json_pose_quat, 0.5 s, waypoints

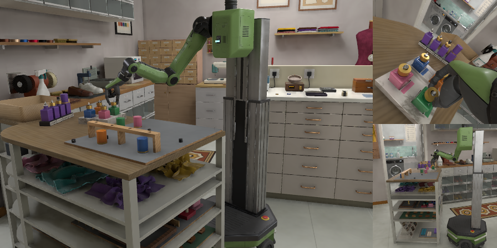R 542 -411 978, 1 1 -100, 60 -80 0, 7, tips 3 31 125, 28 61 126, 7 45 70, -10 42 62. Base. Camera 1475 1055 1260, -69 -68 -24, -70 72 -2
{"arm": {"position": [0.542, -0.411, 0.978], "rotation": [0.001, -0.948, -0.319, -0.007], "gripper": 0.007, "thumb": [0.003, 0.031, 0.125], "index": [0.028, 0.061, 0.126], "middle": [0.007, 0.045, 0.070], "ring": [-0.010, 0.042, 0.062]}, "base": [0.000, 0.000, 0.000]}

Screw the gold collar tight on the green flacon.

{"arm": {"position": [0.541, -0.411, 0.978], "rotation": [0.001, -0.948, -0.318, -0.006], "gripper": 0.000, "thumb": [0.019, 0.042, 0.121], "index": [0.018, 0.051, 0.122], "middle": [0.007, 0.045, 0.069]}}
